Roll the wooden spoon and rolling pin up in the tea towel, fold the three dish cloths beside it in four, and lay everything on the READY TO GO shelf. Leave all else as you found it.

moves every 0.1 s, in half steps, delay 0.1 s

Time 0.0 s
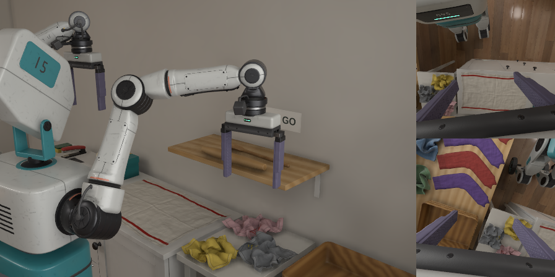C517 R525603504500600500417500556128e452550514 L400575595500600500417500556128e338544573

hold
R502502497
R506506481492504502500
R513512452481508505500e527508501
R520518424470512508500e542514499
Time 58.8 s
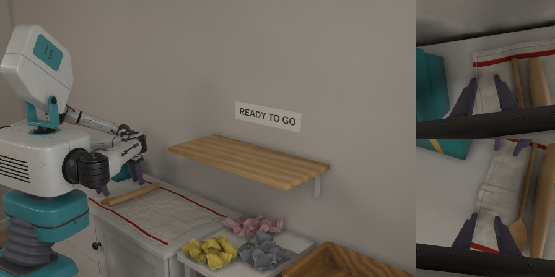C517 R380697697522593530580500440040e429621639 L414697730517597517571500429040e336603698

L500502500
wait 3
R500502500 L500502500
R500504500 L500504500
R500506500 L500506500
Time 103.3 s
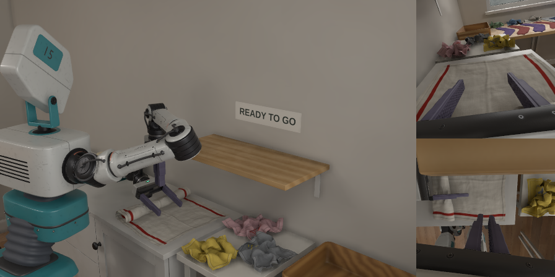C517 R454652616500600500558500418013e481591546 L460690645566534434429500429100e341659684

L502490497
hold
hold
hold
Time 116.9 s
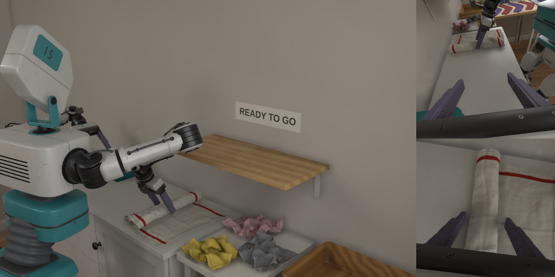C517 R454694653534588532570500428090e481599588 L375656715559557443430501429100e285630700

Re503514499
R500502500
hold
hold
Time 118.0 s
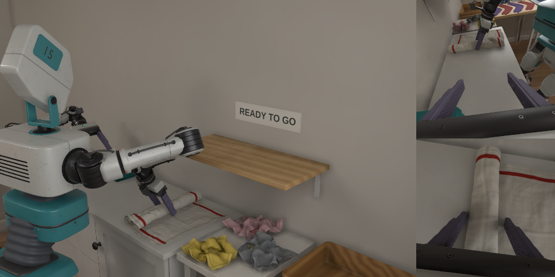C517 R455696654534588533570500428086e482603587 L375656715559557442430501429100e285630700

R500500500500500500497
R500500500500500500497
R500500500500500500497
R500500500500500500497
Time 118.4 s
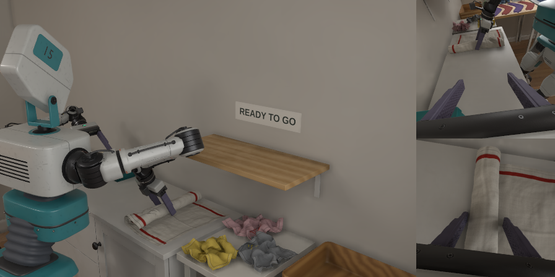C517 R455696654534588533570500428080e482603587 L375656715559557442430501429100e285630700

R500500500500500500497
R500500500500500500497
R500500500500500500497
R500500500500500500497
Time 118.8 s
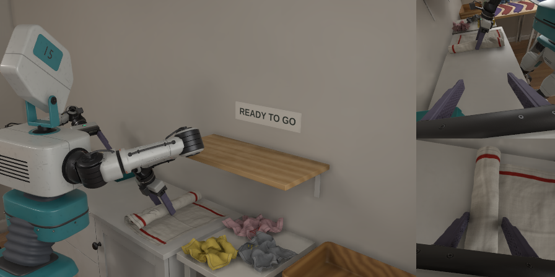C517 R455696654534588533570500428074e482603587 L375656715559557442430501429100e285630700

R500500500500500500497
R500500500500500500497
R500500500500500500497
R500500500500500500497
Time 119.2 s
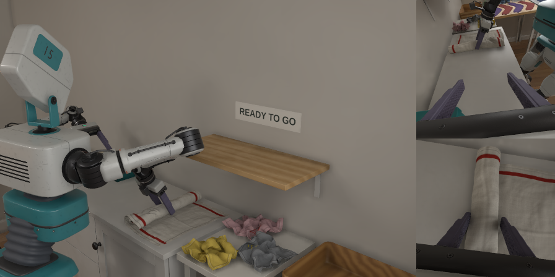C517 R455696654534588533570500428068e482603587 L375656715559557442430501429100e285630700

R500500500500500500497
R500500500500500500497
R500500500500500500497
R500500500500500500497
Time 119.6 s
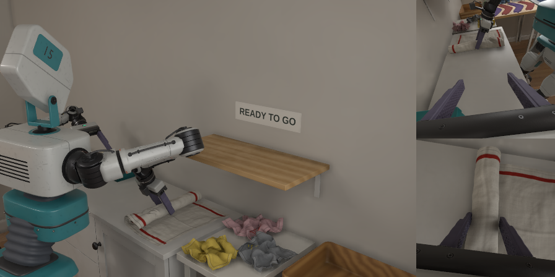C517 R455696654534588533570500428062e482603587 L375656715559557442430501429100e285630700

R500500500500500500497
R500500500500500500497
R500500500500500500497
R500500500500500500497
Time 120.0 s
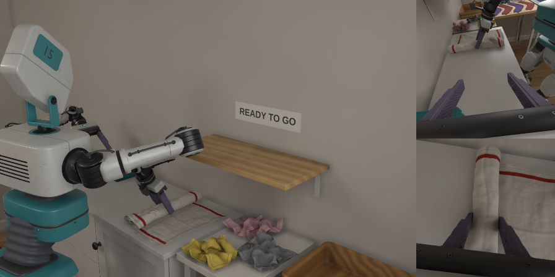C517 R455696654534588533570500428056e482603587 L375656715559557442430501429100e285630700

R500500500500500500497
R500500500500500500497
hold
R500500500500500500497
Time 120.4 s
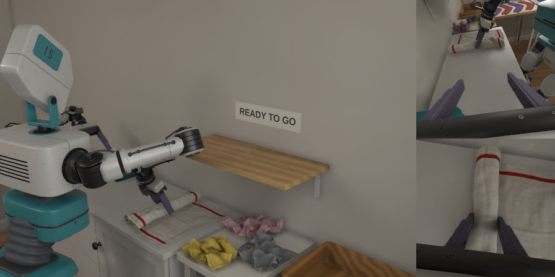C517 R455696654534588533570500428053e482603587 L375656715559557442430501429100e285630700

hold
R500502500500502500497
hold
R502500501500500500497
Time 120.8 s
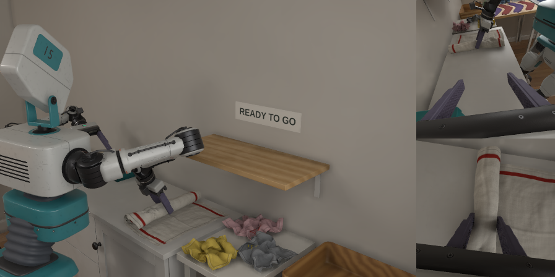C517 R454696654534588533569500428050e482603587 L375656715559557442430501429100e285630700

hold
R501500498498500499497
R500500500
R500500500500500500497
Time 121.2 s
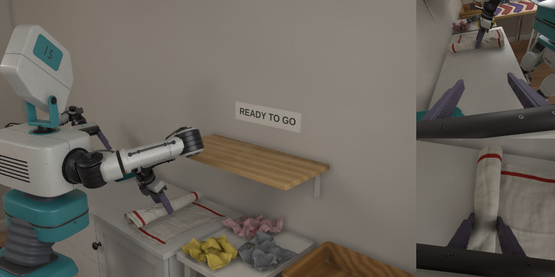C517 R455696654534588533569500428048e482603587 L375656715559557442430501429100e285630700

hold
R500500500500500500497
hold
hold
hold
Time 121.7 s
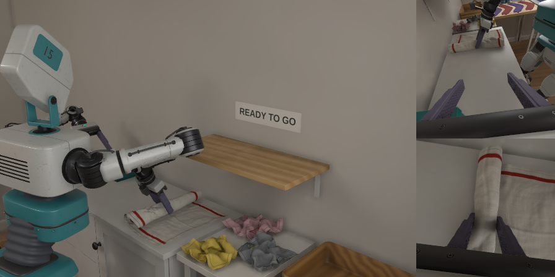C517 R455696654534588533570500428048e482603587 L375656715559557442430501429100e285630700

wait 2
Re489474512
R500502500e477448524
Re470438529
Re465438529
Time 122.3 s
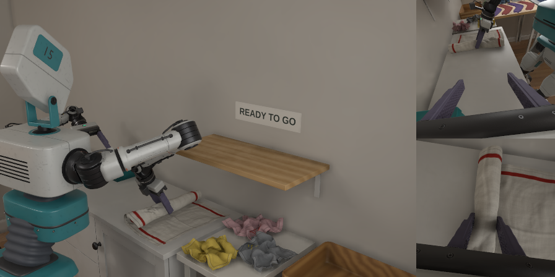C517 R454696654534588533570500428048e480598590 L375656715559557442430501429100e285630700

Re463442529
Re458442529
hold
Re488486509
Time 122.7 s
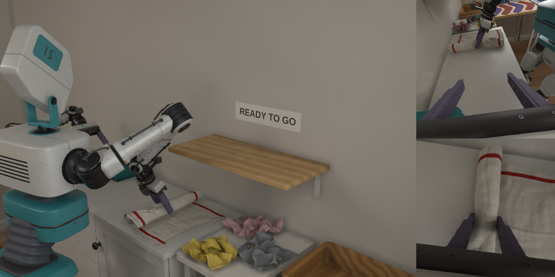C517 R455696654534588533570500428048e472585596 L375656715559557442430501429100e285630700

hold
hold
hold
hold
R494500506
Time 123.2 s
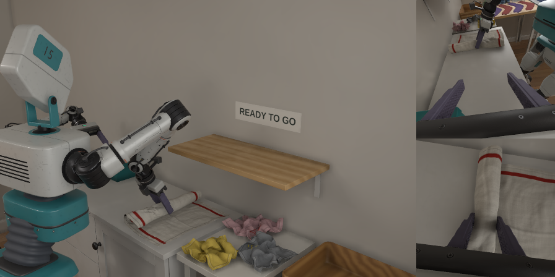C517 R455696654534588533570500428048e471583597 L375656715559557442430501429100e285630700

R489500512e501512510
R479498520e505524515
R473498526e502528520
R468498532e499530527
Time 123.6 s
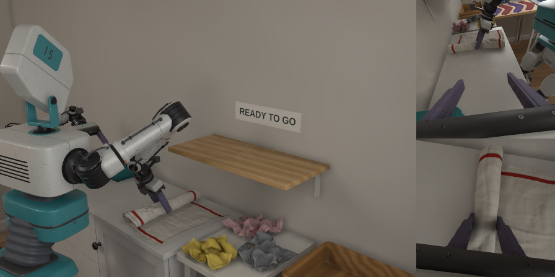C517 R452696657534588533569500428048e471585599 L375656715559557442430501429100e285630700

R465498537e493532533
R462498538e489530535
R462498538e484524537
R462500538500502500500e474514541
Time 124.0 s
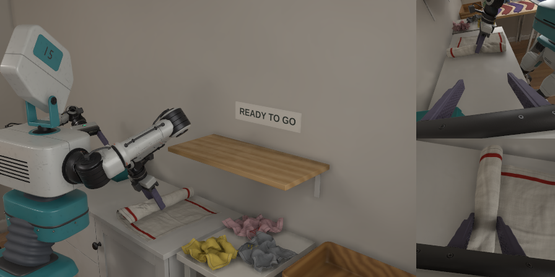C517 R445696664534588532569500428048e470592606 L375656715559557443430501429100e285630700

R462500538e470508540
R460500537e469506538
R460500537502500501500e468506537
R462500538
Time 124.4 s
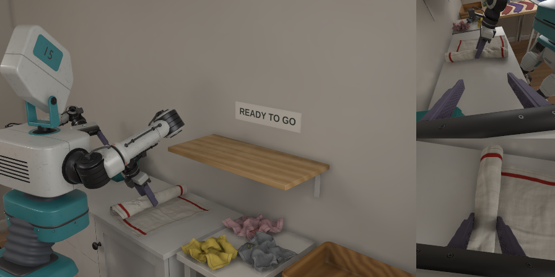C517 R436696672535588532568499427048e464594615 L375656715559557443430501429100e285630700

R462500538
R462500538500502500500
R462500538
R463500536
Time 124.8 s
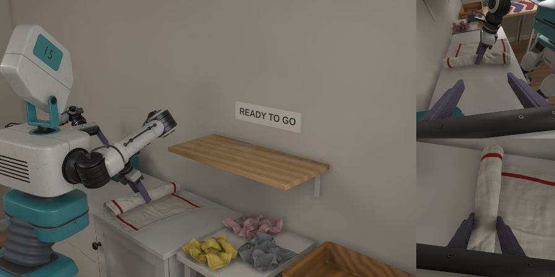C517 R428696681535588532568500426048e456596622 L376656715559557443430501429100e285630700

R461500535502500501497
R462500538
R462500538e460508526
R467502534
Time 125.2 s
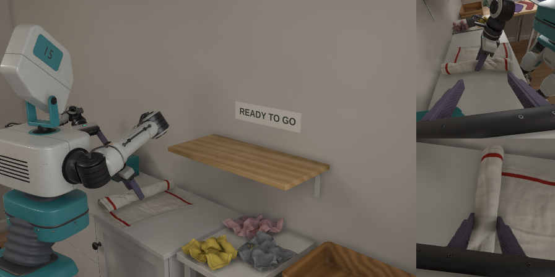C517 R420696689535588532567500426048e449599628 L375656715559557443430501429100e285630700

R471502530
R478502522
R483502513
R492502507500500500497
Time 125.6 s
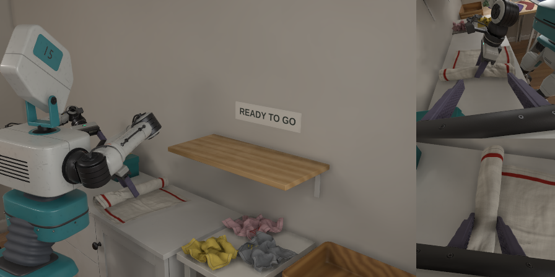C517 R413696696535588532567500426048e442601633 L375656715559557443430501429100e285630700

hold
hold
hold
R500500500500500500527
hold
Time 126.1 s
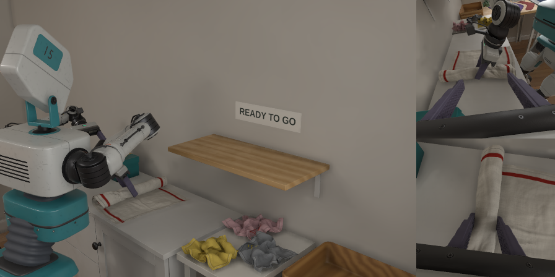C517 R412696696535588532567500426048e441602633 L375656715559557442430501429100e285630700

hold
hold
hold
hold
hold
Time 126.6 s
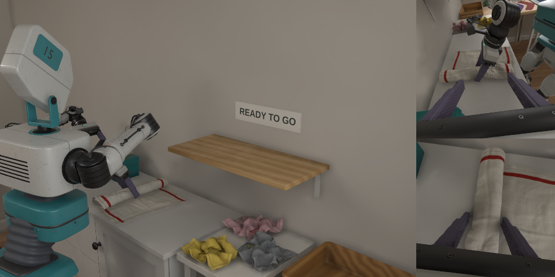C517 R412696696535588532567500426075e441602633 L375656715559557442430501429100e285630700

hold
hold
R495488497
R489474491
R483458486
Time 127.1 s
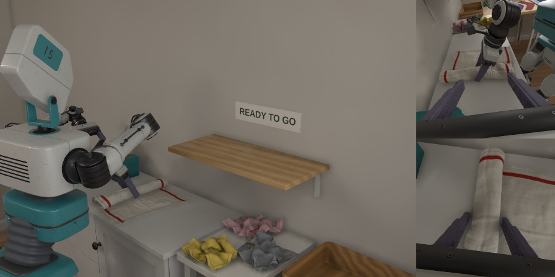C517 R412695696535588532567500426075e441601633 L376656715559557442430501429100e285630700

R480448479
R481442477499500502500
R489446475496500502500
R504452468494498506500 L503500499
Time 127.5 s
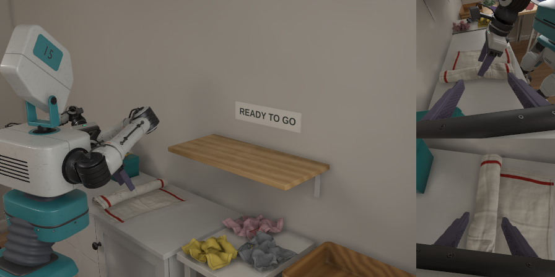C517 R408684692534588532567500426075e441595631 L375656715559557442430501429100e285630700

R519456458492498509500 L504500498
R535460446490500510500 L506500494
R548464435491500508500e563472442 L506500494
R557468429491500508500e570474430 L506500494
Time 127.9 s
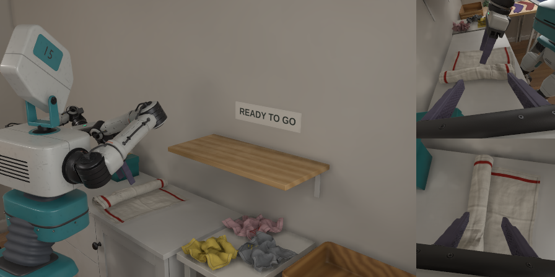C517 R411674683529592527568501427075e450589623 L376656715559557442430501429100e285630700

R561470425491500508500 L509500492
R561472425491500508500 L510500490
R558474427491500508500 L510500490
R551474430491500508500 L516502488497500498500
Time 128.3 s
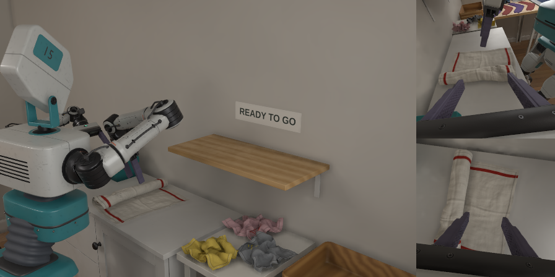C517 R424668667522595522568501427075e466585606 L378656713559557442430501429100e285630700

R547476430491502508500 L523504483494500494500e506506501
R548476428491502508500 L540512474492500493500e514510503
R546474427492504507500 L556522467492500491500
R547476426492504507500 L570532462490500490500
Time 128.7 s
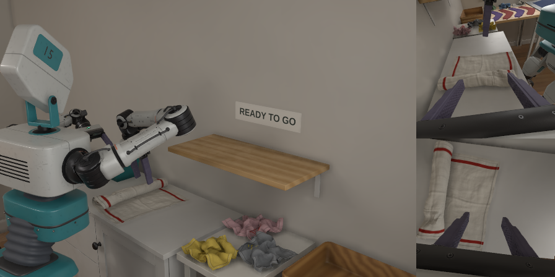C517 R435662651516597517568502427075e477586587 L383657709561553440430500429100e286632701

R544478426492504507500e524514410 L578538460490500490500
R542482430492502507500e518516416 L582544457490500490500
R538484437492502507500 L579548455490500490500
R534488448492504507500 L569550456490500490500
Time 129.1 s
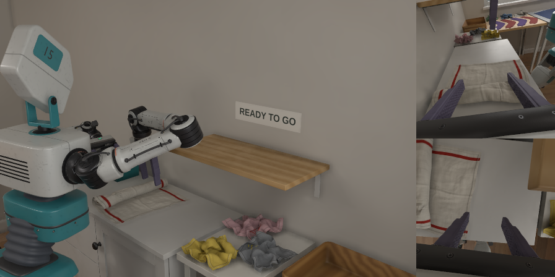C517 R444657635510599511566502425075e482589567 L400665700564543436429500429100e295640701

R528492459493504505500 L558552459489500491500
R521496471 L542552466
R516498484 L529548473
R509500492 L520540481
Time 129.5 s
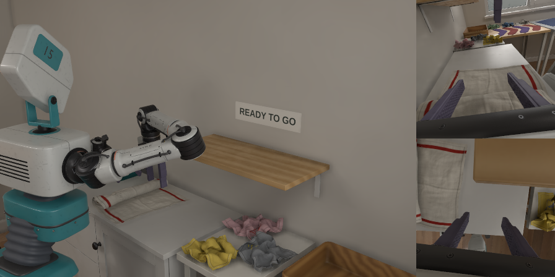C517 R450655626506600507565501424075e484594556 L413676691566534433429499430100e304649698

R505500496 L511530488
L505514496
L501504498
hold
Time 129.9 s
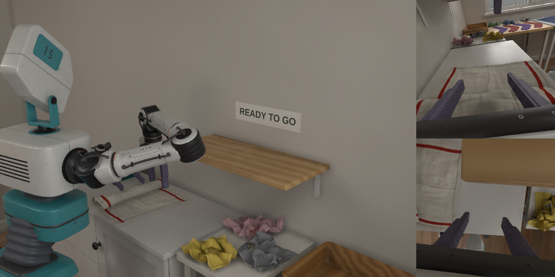C517 R452655624507600507565501424075e484595555 L416683688566535433429499429100e306652697

hold
L497504501500500500485
R500500500499500502500 L496506500
L494510499
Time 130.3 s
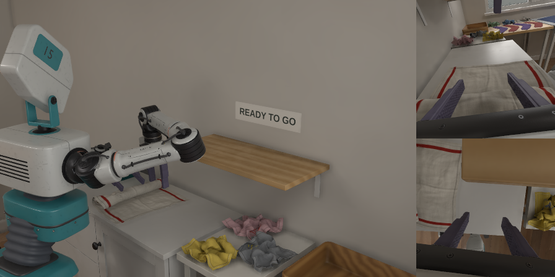C517 R452655624507600507565501424075e484595555 L415684688566535433429499429100e306652697

L493514496499500497500
L493512496
L495508497
hold
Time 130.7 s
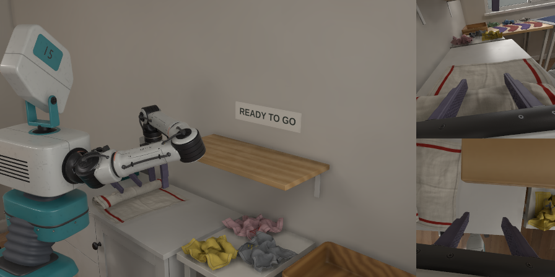C517 R452655624506600506565501424075e484595555 L414686687567534433429500429085e304654696

hold
hold
L499502502
L499504502
hold
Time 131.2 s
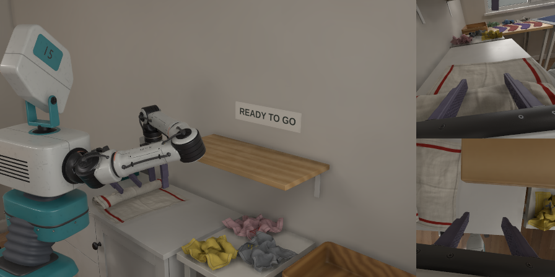C517 R452655624506600506565501424075e484595555 L414687687566534433429500429085e304654696

L500502500
L499504502
L499504502
L499504502
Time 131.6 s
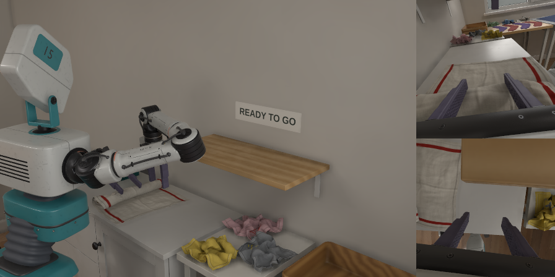C517 R452655624506600506565501424075e484595555 L414687688566534433429500429085e304654696

hold
L500502500
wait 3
L499502502
L499504502
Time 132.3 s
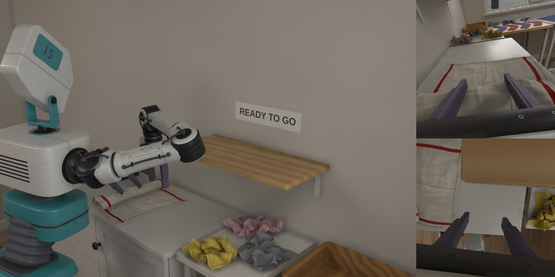C517 R452655624506600506565501424075e484595555 L414688688566534433429500429085e304654695

hold
L498506499
hold
hold
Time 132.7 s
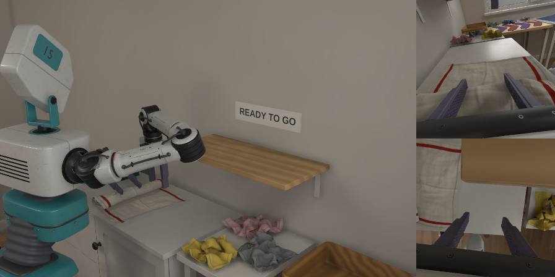C517 R452655624506600506565501424075e484595555 L413688688567533433429501430085e304654695

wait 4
L500506500501498503500
L506508494
L510510490
L512510486
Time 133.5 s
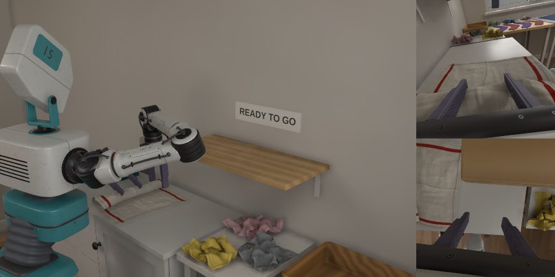C517 R452655624506600506565501424075e484595555 L414688687567534434430501429085e304655695

L512512486
L512514486
L512514486
L512514486
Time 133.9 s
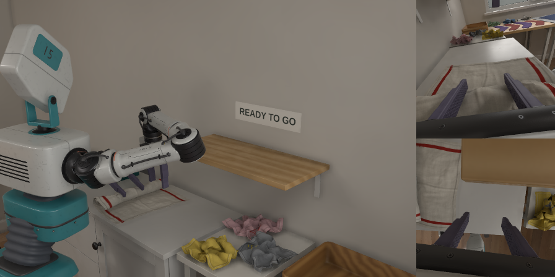C517 R452655624506600506565501424075e484595555 L417689684567533434430501429085e306656695

L513516485
L513516485
L512516486
L512516486
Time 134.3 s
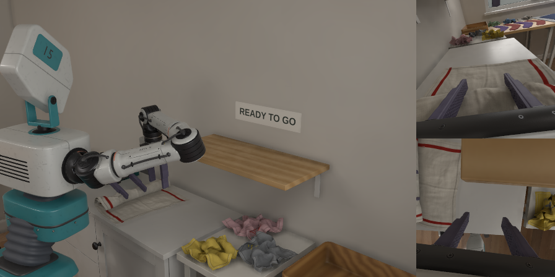C517 R452655624506600506565501424075e484595555 L420689681567533434430502429085e307657694

L512516486
L512516486
L512516486
L512516486
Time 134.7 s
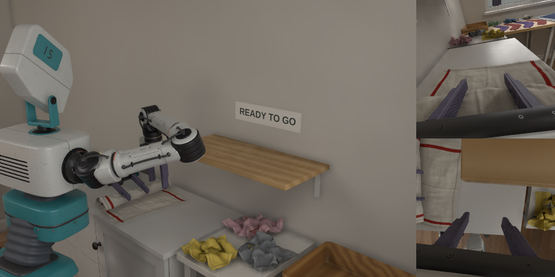C517 R452655624506600506565501424075e484595555 L424690678567534434430502429085e309657694

L512516486498500503500
L512514486
L512514486
L512514486
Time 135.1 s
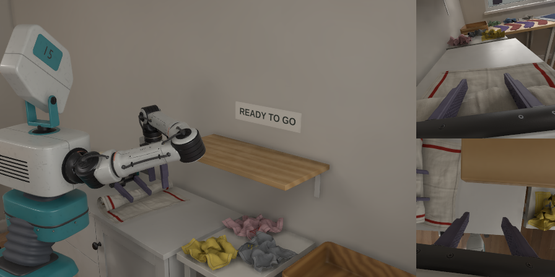C517 R452655624506600506565501424075e484595555 L427691675567534434429502429085e311658693

L512514486
L512514486
L512514486
L513514485
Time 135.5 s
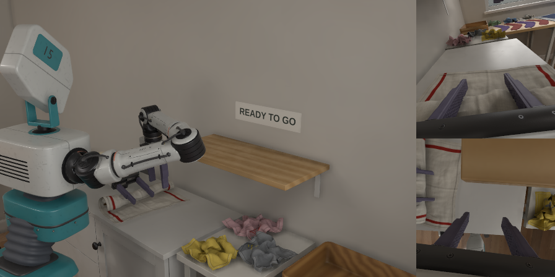C517 R452655624506600506565501424075e484595555 L430692672567534434429501429085e314659693

L515514486
L512514486
L512514486
L512514486
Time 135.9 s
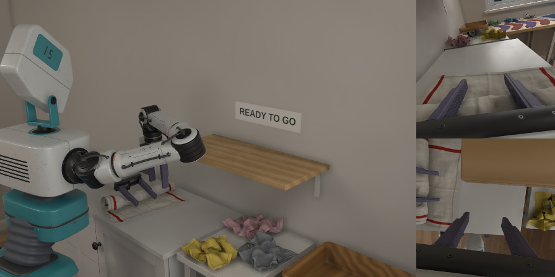C517 R452655624506600506565501424075e484595555 L433692669567534434430501429085e316659692

L512514486
L512512486
L514512487
L514512487
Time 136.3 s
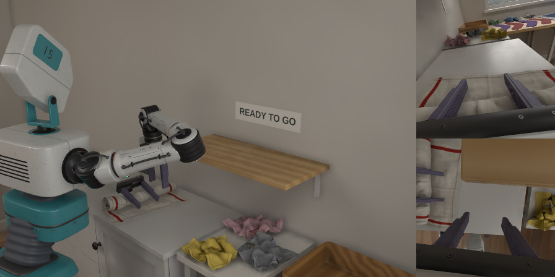C517 R452655624506600506565501424075e484595555 L436694666567534434429501429085e318660691

L511510488
L507508492
hold
hold
